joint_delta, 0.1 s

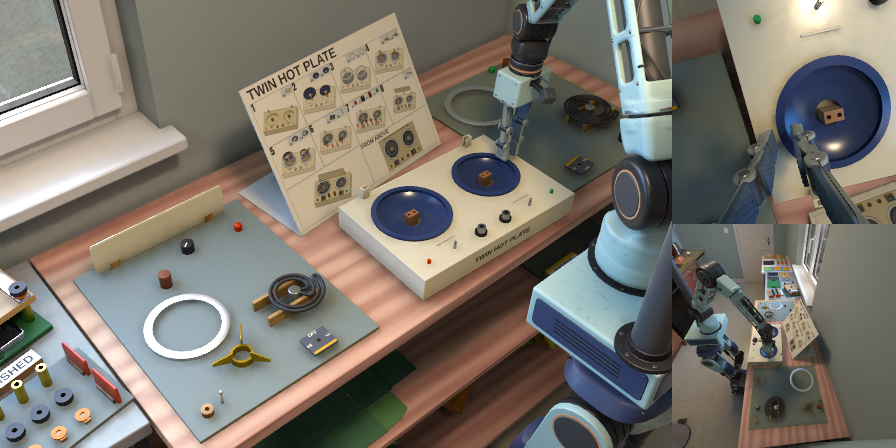R joints 28 35 1 107 5 40 -31, 451 -203 95, 0 7 -100, 0 100 7, 20. Torso joints 439. Base. Camera -361 915 1085, 58 -47 -67, -64 -77 -1

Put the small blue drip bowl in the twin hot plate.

R501535507413479550468500 B500500500
